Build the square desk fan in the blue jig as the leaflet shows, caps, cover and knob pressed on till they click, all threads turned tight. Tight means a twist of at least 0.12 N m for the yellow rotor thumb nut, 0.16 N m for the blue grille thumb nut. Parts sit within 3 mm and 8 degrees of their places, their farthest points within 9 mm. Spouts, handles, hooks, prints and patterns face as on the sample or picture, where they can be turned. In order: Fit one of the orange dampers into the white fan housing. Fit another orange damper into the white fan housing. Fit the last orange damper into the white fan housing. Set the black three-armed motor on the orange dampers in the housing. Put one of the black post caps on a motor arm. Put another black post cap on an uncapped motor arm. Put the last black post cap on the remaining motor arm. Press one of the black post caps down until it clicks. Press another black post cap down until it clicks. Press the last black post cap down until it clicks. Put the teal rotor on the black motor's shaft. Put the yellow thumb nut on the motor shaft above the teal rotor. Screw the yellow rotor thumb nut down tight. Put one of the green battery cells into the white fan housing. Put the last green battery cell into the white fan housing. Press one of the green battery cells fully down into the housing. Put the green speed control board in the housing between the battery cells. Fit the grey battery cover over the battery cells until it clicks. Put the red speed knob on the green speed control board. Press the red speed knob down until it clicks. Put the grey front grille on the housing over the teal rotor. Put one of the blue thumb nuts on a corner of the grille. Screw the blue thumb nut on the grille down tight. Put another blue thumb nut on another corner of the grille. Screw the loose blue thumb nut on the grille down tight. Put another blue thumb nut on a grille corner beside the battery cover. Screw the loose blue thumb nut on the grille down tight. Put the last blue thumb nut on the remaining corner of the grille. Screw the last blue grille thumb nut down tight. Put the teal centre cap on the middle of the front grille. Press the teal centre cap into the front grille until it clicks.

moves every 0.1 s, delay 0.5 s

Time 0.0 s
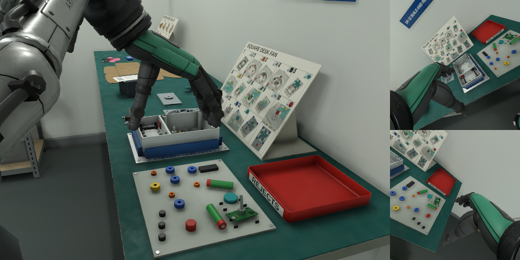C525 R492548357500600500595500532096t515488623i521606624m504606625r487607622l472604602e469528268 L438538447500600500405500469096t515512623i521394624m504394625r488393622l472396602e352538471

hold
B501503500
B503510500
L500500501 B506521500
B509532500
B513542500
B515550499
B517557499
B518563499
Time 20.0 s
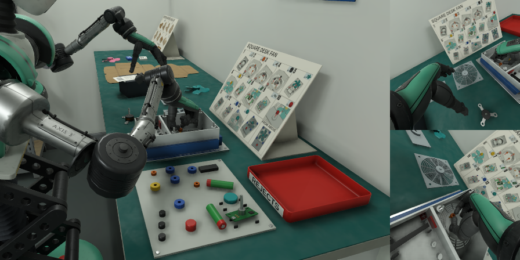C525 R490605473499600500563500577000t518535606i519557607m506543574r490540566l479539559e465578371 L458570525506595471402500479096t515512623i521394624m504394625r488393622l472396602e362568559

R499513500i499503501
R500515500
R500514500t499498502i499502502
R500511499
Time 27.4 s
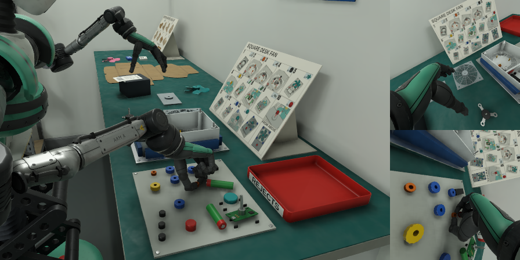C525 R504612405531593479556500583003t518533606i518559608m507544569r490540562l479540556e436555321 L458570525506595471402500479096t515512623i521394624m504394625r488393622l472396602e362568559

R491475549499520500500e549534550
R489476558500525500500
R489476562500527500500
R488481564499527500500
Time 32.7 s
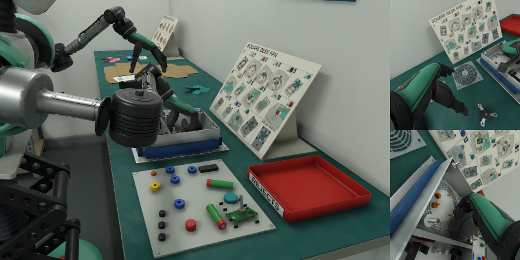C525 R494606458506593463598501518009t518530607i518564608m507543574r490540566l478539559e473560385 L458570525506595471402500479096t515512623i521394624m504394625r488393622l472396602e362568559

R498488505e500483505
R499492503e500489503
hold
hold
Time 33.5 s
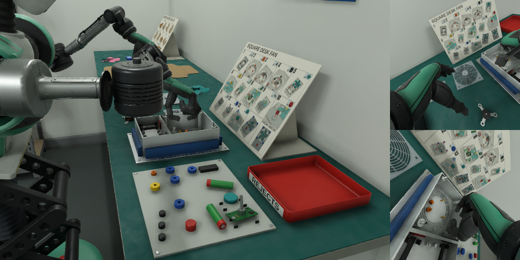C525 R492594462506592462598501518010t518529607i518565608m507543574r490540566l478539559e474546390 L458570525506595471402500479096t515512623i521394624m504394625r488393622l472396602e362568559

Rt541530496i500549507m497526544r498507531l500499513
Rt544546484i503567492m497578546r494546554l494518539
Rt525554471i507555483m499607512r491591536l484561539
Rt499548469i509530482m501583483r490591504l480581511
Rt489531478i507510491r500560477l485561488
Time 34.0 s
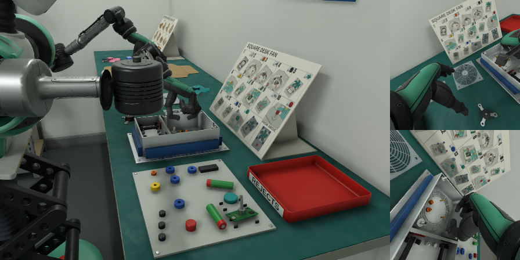C525 R492594462506592462598501518010t519530607i518566609m507543575r490540566l478539559e474546390 L458570525506595471402500479096t515512623i521394624m504394625r488393622l472396602e362568559

Rt489513491i503500500m500503497r502514490l497522487
Rt496496504i495480518m499477515r503499500l500506494
Rt495480513i491448529m499434519r503460518l502486510
Rt487466513i492421523m501405487r505417501l509448512
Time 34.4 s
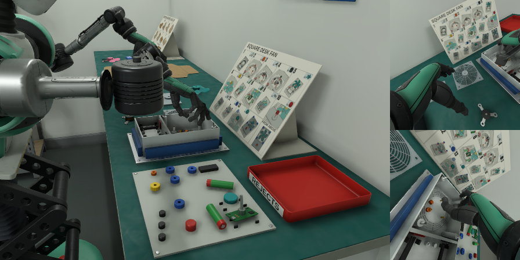C525 R493594462506592462598501518038t570582588i521637603m504634618r482606621l468577606e474546390 L458570525506595471402500479096t515512623i521394624m504394625r488393622l472396602e362568559

Rt474457505i497429508m503422454r507412465l516423485
Rt472461496i501456497m503461452r506445449l515441461
Rt479475495i502481496l511475463
Rt490488496i500495499l504497481
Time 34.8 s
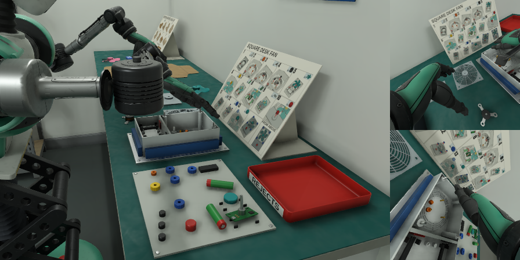C525 R493594462506592462598501518023t557602575i524637604m504644611r483637605l460618590e474546390 L458570525506595471402500479096t515512623i521394624m504394625r488393622l472396602e362568559

Rt495496498r500500494l501500493
R500500501501499500500t497498498i500498499
R499501502502496501500
R499502505505491502500
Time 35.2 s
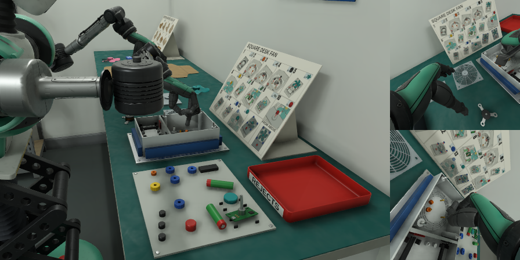C525 R493594462506592462598501518000t534558586i517553626m506545581r490542581l474542580e474546390 L458570525506595471402500479096t515512623i521394624m504394625r488393622l472396602e362568559

R498504508508486504500
R498506511511481506500
R498508514513476507500
R498509515515474508500
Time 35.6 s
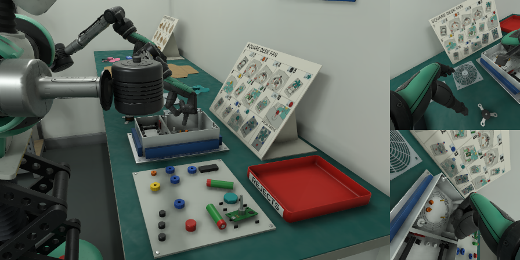C525 R493594462506593463598501518000t522545582i517548625m507543574r490540567l478539560e474546390 L458570525506595471402500479096t515512623i521394624m504394625r488393622l472396602e362568559

R498510514515475508500e496512471
R499509513513478507500e496510476
R499507510510483505500
R499506507507488503500
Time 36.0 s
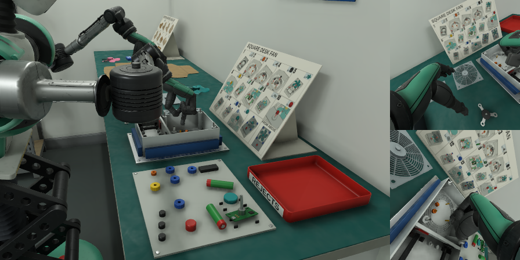C525 R492596467507597476592504540000t521544581i518546624m507543574r490540566l478539560e474549381 L458570525506595471402500479096t515512623i521394624m504394625r488393622l472396602e362568559

R500503503504494502500
R500502501
hold
hold
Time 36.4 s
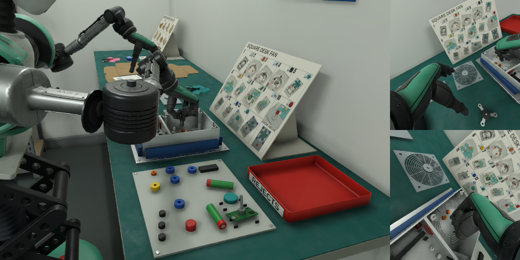C525 R491600473501600495573502568000t521544581i518546624m507543574r490540566l478539560e472553372 L458570525506595471402500479096t515512623i521394624m504394625r488393622l472396602e362568559

hold
R500502500
R501504501
R502507501
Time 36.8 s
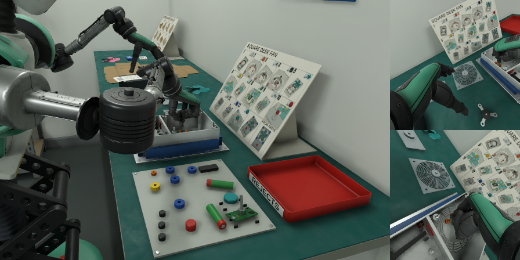C525 R491601475499600500567501574000t521544581i518546624m507543574r490540566l478539560e472555370 L458570525506595471402500479096t515512623i521394624m504394625r488393622l472396602e362568559

R503508501
R503507500
R504505500
R505502500
R505500499
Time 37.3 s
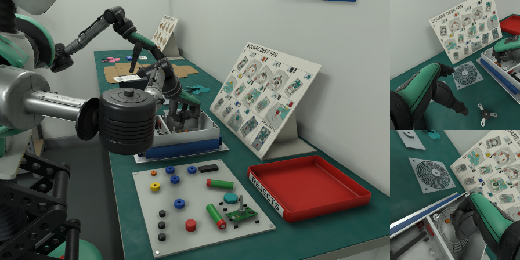C525 R491602475499600500567501574000t521544581i518546624m507543574r490540566l478539560e472555370 L458570525506595471402500479096t515512623i521394624m504394625r488393622l472396602e362568559

R505499499
R506499499
R506498499
R505497499
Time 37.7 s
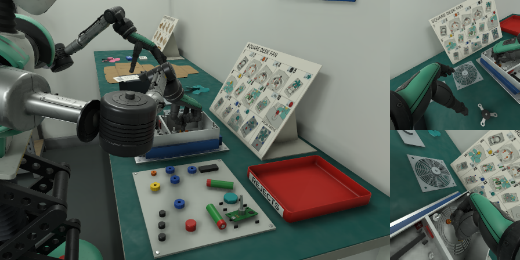C525 R492605475499600500567501574000t521544581i518546624m507543574r490540566l478539560e472556371 L458570525506595471402500479096t515512623i521394624m504394625r488393622l472396602e362568559

R504496499
R503496499
hold
hold
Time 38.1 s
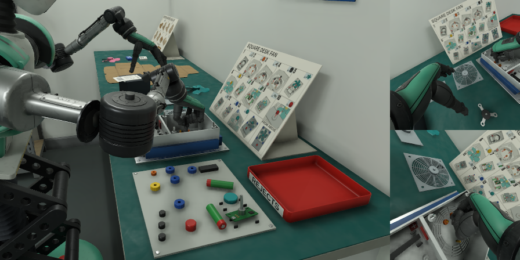C525 R494605475499600500567501574000t521544581i518546624m507543574r490540566l478539560e472557371 L458570525506595471402500479096t515512623i521394624m504394625r488393622l472396602e362568559

R500500500
hold
hold
hold
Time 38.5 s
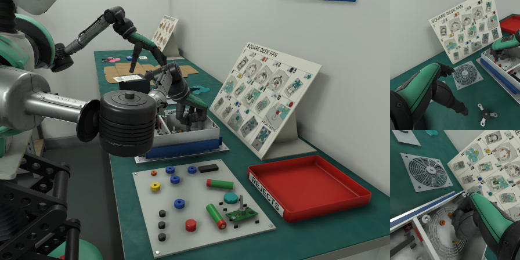C525 R496604474499600500567500574000t521544581i518546624m507543574r490540566l478539560e472556371 L458570525506595471402500479096t515512623i521394624m504394625r488393622l472396602e362568559

R499500501
R499499503
R499499504
R499499504
R500500502
R500501501
R500503500
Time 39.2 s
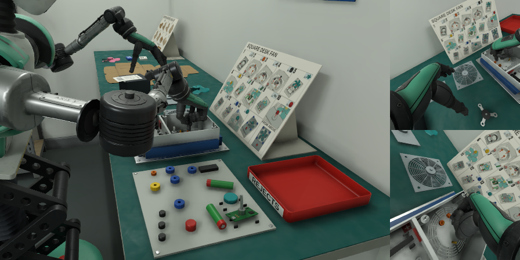C525 R496604474499600500567500574000t521544581i518546624m507543574r490540566l478539560e472556371 L458570525506595471402500479096t515512623i521394624m504394625r488393622l472396602e362568559

R500503500
R500502499
hold
hold
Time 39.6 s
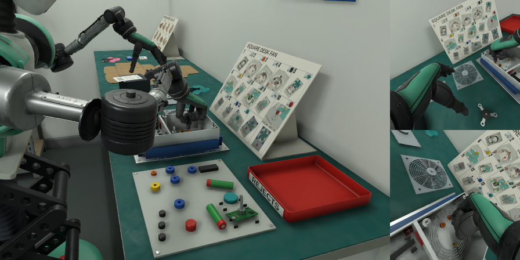C525 R496603476499600500567501574000t521544581i518546624m507543574r490540566l478539560e472556372 L458570525506595471402500479096t515512623i521394624m504394625r488393622l472396602e362568559

hold
Ri499503501
hold
Ri499504501
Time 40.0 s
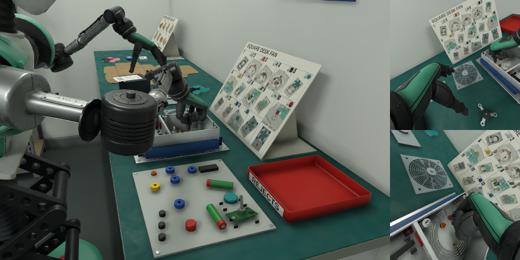C525 R496604476499600500567500574000t521544581i518545624m507543574r490540566l478539560e472556372 L458570525506595471402500479096t515512623i521394624m504394625r488393622l472396602e362568559

hold
Ri499504501
hold
R499501499i499505502
R497501498
R496501498i499505502
R496502498i499504501
R496503498
R496503497i499502500
R496503497i500499500
R496503498
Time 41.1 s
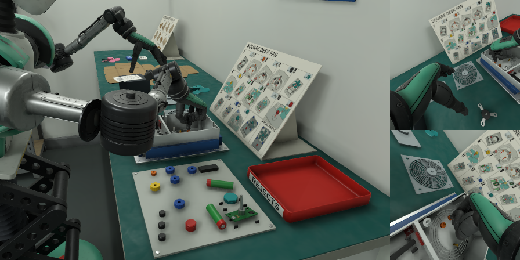C525 R496604476499600500567500574000t521544581i517547624m507543574r490540566l478539560e472556372 L458570525506595471402500479096t515512623i521394624m504394625r488393622l472396602e362568559

R496503499
R498503499
Ri500502500
Ri500499500
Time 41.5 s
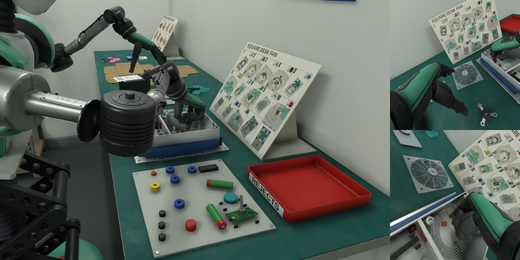C525 R494603475499600501567500574000t521544581i517551625m507543574r490540566l478539560e472556371 L458570525506595471402500479096t515512623i521394624m504394625r488393622l472396602e362568559

R499499500i500498500
Ri500497499
Ri500498500
hold
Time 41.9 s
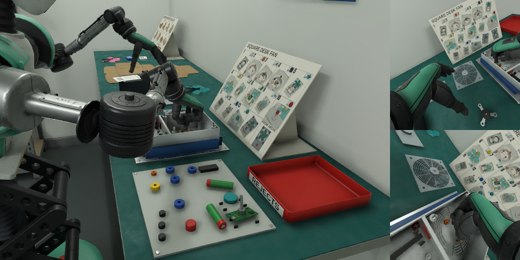C525 R493604475499600500568500574000t521544581i517550625m507543574r490540566l478539560e472557371 L458570525506595471402500479096t515512623i521394624m504394625r488393622l472396602e362568559

hold
R501498500
R502497501i500499500
R504495502i500500501
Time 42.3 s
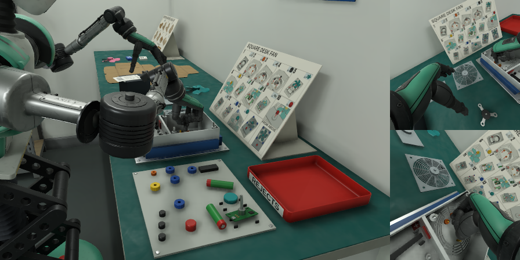C525 R493604475499600500568501574000t521544581i517547624m507543574r490540566l478539560e472557371 L458570525506595471402500479096t515512623i521394624m504394625r488393622l472396602e362568559

R505494503e502494503
R506495504
R506498503
R504499502
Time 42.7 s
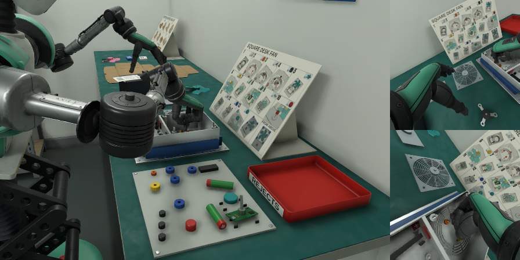C525 R493604475499600500567501574000t521544581i517548624m507543574r490540566l478539560e472557371 L458570525506595471402500479096t515512623i521394624m504394625r488393622l472396602e362568559

hold
hold
hold
hold
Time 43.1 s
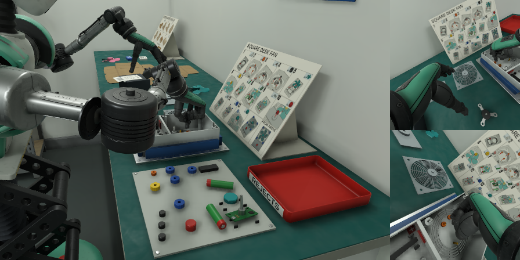C525 R495602476499600500568501574000t521544581i517547624m507543574r490540566l478539560e472555372 L458570525506595471402500479096t515512623i521394624m504394625r488393622l472396602e362568559

R500501500
R500503500
R499505500
R499505499
R499505499500499500500
R499505499
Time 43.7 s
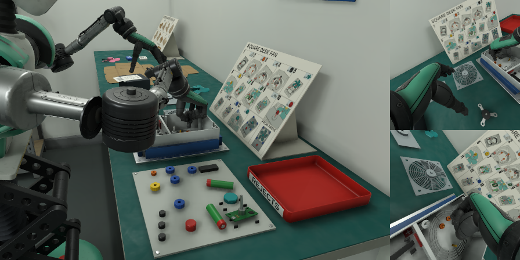C525 R496602476499600500567501574000t521544581i517547624m507543574r490540566l478539560e472555373 L458570525506595471402500479096t515512623i521394624m504394625r488393622l472396602e362568559

R499505499
R500503500
R500503500
Ri499503501
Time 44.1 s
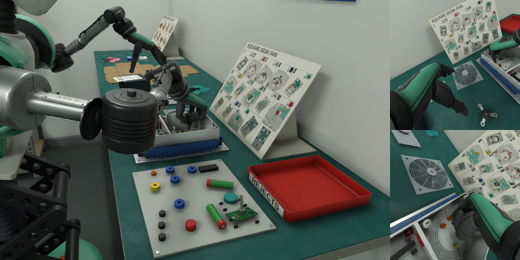C525 R496604476499600500567500574000t521544581i517547624m507543574r490540566l478539560e472556373 L458570525506595471402500479096t515512623i521394624m504394625r488393622l472396602e362568559

hold
hold
R500503498500504500500i499504501
R501503496500508500500
R501502493500514500500i499505501
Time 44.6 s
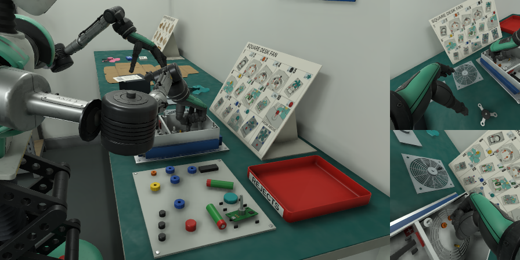C525 R496605476499600500567500574000t521544580i518546624m507543574r490540566l478539560e472557372 L458570525506595471402500479096t515512623i521394624m504394625r488393622l472396602e362568559

R501502491500517501500
R500502491500519501500
R500502490499519500500i499505502e500499504
R500502490499519500500e501498505
R500503490499519500500i499505502e501499505
R500503491500519500500
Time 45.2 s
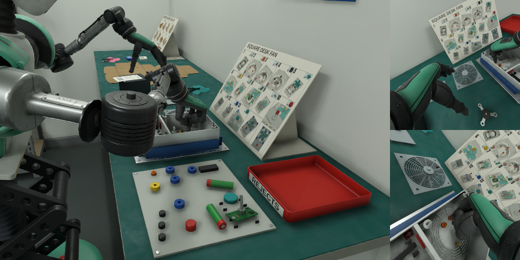C525 R496605475499600501574500567000t521544580i517546624m507543574r490540566l478539560e472557372 L458570525506595471402500479096t515512623i521394624m504394625r488393622l472396602e362568559

R500503490499518500500
R500503490499517501500
R499503490499515501500
R499503490499514500500
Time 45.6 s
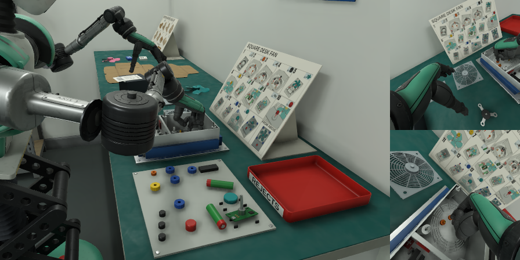C525 R496605471499600502590500543000t521544581i517548625m507543574r490540566l478539560e472557373 L458570525506595471402500479096t515512623i521394624m504394625r488393622l472396602e362568559

R500503491499513500500
R500503493500509501500
R500502496500505501500
R499498497
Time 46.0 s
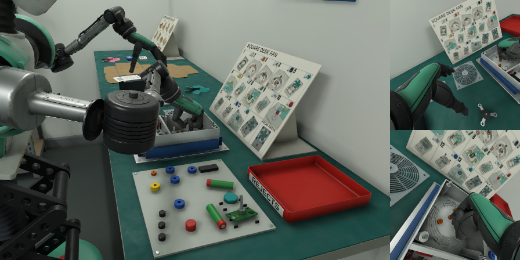C525 R497605467499600502598500520000t521544581i517548625m507543574r490540566l478539560e472558375 L458570525506595471402500479096t515512623i521394624m504394625r488393622l472396602e362568559

R499492499499501500500
R499484500i500502500e501490502
R499478501i500499500e502487502
R500474500
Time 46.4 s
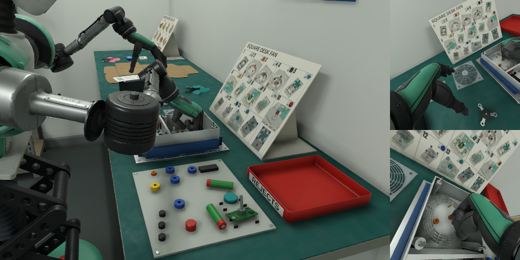C525 R497605465500600502600500506000t521544581i517548625m507543574r490540566l478539560e472558376 L458570525506595471402500479096t515512623i521394624m504394625r488393622l472396602e362568559

R500474499
R500476500
R500482500
R500489500
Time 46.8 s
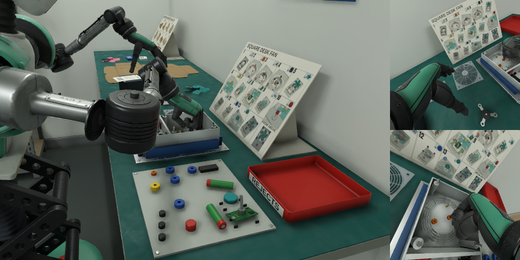C525 R497601464499600501600501504000t521544581i517548625m507543574r490540566l478539560e473555376 L458570525506595471402500479096t515512623i521394624m504394625r488393622l472396602e362567559

hold
Ri500499500
hold
hold
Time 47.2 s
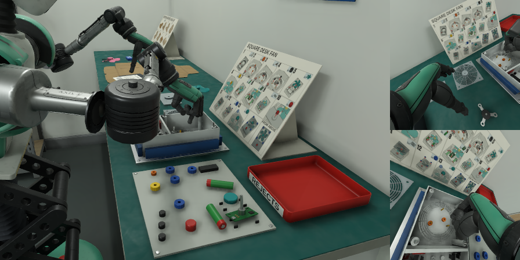C525 R496592464499600501600500504000t521544581i517548625m507543574r490540566l478539560e473552376 L458570525506595471402500479096t515512623i521394624m504394625r488393622l472396602e362568559

Rt500500502i500503501
Rt499498517i498518504
Rt496481538i497538504
Rt495458540i498549499
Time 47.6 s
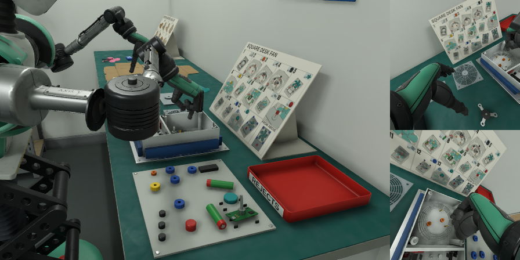C525 R497589464499600501600500504000t521544581i517548625m507543574r490540566l478539560e473551377 L458570525506595471402500479096t515512623i521394624m504394625r488393622l472396602e362568559

Rt496448524i500541495l501500500
Rt498463506
Rt499481498
hold
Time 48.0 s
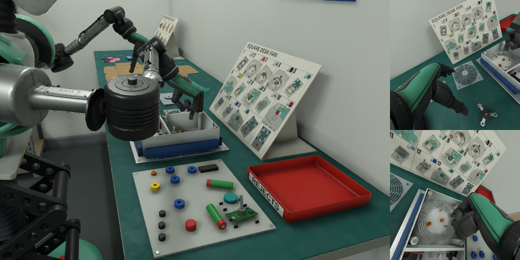C525 R496589464499600501600501504000t520541600i516564628m507543574r490540566l478539560e473551377 L458570525506595471402500479096t515512623i521394624m504394625r488393622l472396602e362568559

hold
hold
R500499500497501500500t500502501i500499500
R500498500493502500500t500507501i500493500
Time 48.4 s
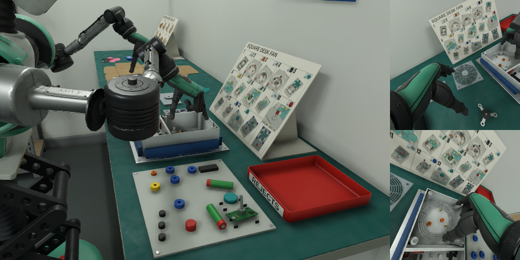C525 R496589464499600501600501504064t516492624i515600626m507543574r490540566l479539560e473551377 L458570525506595471402500479096t515512623i521394624m504394625r488393622l472396602e362568559

R499500501487504501500t500511501i500490500
R499503501482505501500t500513501e501483533
R500506502479506501500i500492490e499475537
R501506501480506500500t500505497i500489484e497473536
R500507500485505500500t500507492i500490484e496481528
